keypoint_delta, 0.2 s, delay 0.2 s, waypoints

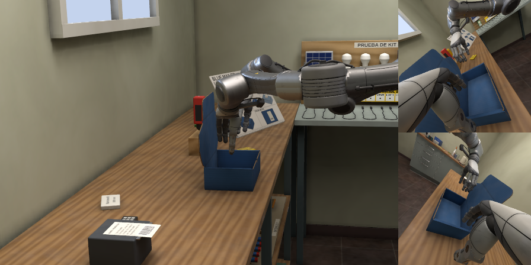R 138 429 2023, -8 99 -12, -48 -15 -86, 68, tips 12 9 134, 25 93 136, 7 93 136, -12 93 132. L 87 417 1745, -2 99 12, 9 12 -99, 82, tips 11 -3 134, 25 -100 137, 6 -102 135, -11 -103 132. Base. Camera 566, -1 21 98, 100 3 0

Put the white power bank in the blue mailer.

R508498567508503506484497493t499494500i500506500m500507500r500506500 L468477377512499514470499489t500497500i500504499m500506500r500506500 B500500500
